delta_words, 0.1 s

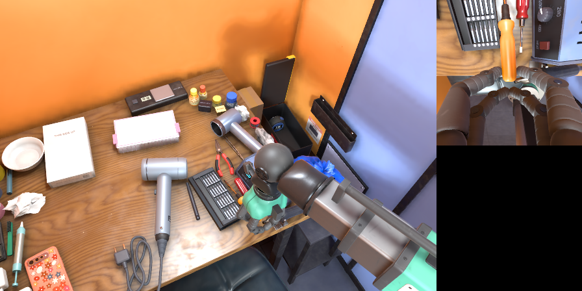R 109 825 394, 0 100 0, 89 0 46, 19, tips 18 -17 146, 18 18 147, -18 6 146, -18 -7 146. Camera 1236, 1 80 60, 100 -1 0

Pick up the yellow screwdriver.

R right 0 tipaway 0 close 15t500502499i500497499m500498499r500503499
